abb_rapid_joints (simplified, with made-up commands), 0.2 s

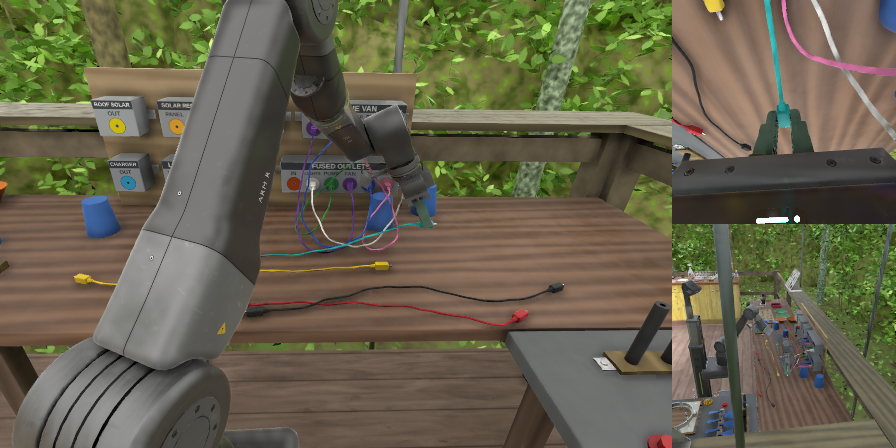R joints 26 47 74 -32 53 86, 552 -407 94, -3 -45 -89, 100 -7 0, 13. Torso joints 380. Base. Camera -136 -151 443, 89 -7 -46, -7 -100 2
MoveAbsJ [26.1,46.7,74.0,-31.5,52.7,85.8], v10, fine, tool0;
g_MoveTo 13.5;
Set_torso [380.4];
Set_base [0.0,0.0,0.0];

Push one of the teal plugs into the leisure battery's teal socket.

MoveAbsJ [25.1,39.8,79.9,-30.7,51.6,80.8], v300, fine, tool0;
g_MoveTo 0.4;
Set_base [0.2,-0.1,0.0];
